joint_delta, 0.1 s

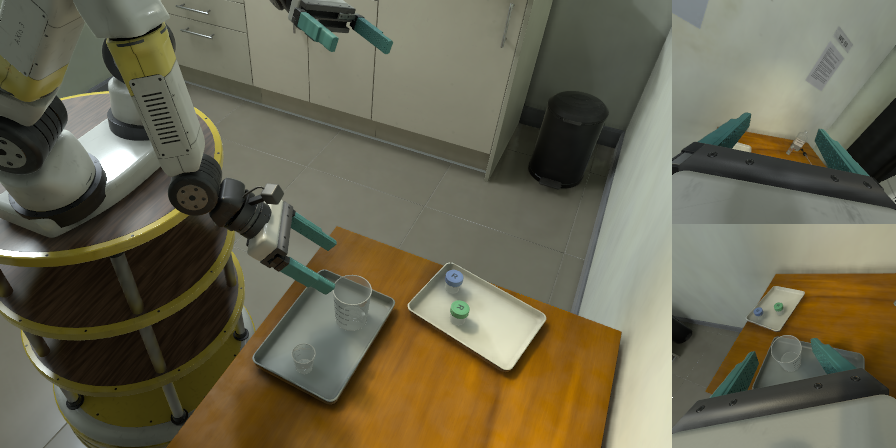R joints -19 33 -19 138 154 39 8, 603 -61 156, 69 30 -66, 39 -92 0, 90. L joints 26 1 -6 142 107 67 45, 548 185 439, 84 -53 -7, -49 -82 29, 110. Camera 880 -636 854, -30 66 -69, 91 42 1

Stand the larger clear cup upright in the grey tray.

R499471498511490482504500 L500500500500501499500500
